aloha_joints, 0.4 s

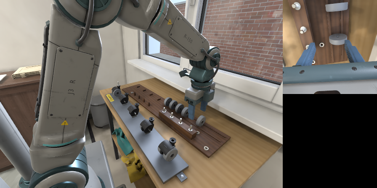R joints 0 15 3 105 0 53 -94, 543 26 91, 13 1 -99, 98 14 13, 64. Torso joints 286. Camera 161 -264 407, 37 80 -47, 90 -43 -3
[-0.005, 0.256, 0.053, 1.836, -0.008, 0.922, -1.647, 0.58, 0.286]

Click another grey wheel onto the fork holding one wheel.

[0.019, 0.312, 0.051, 1.768, -0.002, 0.927, -1.686, 0.58, 0.286]
